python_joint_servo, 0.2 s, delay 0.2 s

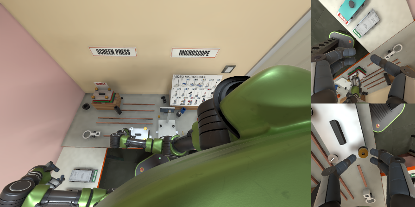R joints -52 6 81 -38 -91 -88, 379 64 123, -5 -1 -100, -77 64 3, 32, tips 0 -25 145, 12 24 147, -12 24 147. L joints 51 -12 135 24 -90 148, 319 444 329, 0 0 -100, 98 21 0, 30, tips 0 24 130, 12 -23 131, -12 -23 131. Torso joints 830. Base. Camera 92 -32 1021, 46 -26 -85, -49 -87 0
right.servo_j([-0.916, 0.112, 1.406, -0.663, -1.590, -1.533])
right.gripper.move(0.032)
right.move_thumb(0.000, -0.025, 0.145)
right.move_index(0.012, 0.024, 0.147)
right.move_middle(-0.012, 0.024, 0.147)
left.servo_j([0.891, -0.207, 2.357, 0.418, -1.571, 2.591])
left.gripper.move(0.030)
left.move_thumb(0.000, 0.024, 0.130)
left.move_index(0.012, -0.023, 0.131)
left.move_middle(-0.012, -0.023, 0.131)
torso.move(0.830)
base.move(0.000, 0.000, 0.000)

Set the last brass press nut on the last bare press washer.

right.servo_j([-0.770, 0.035, 1.583, -0.673, -1.707, -1.544])
right.gripper.move(0.033)
right.move_thumb(0.000, -0.026, 0.145)
right.move_middle(-0.012, 0.025, 0.147)
left.servo_j([0.890, -0.208, 2.358, 0.418, -1.571, 2.591])
left.gripper.move(0.031)
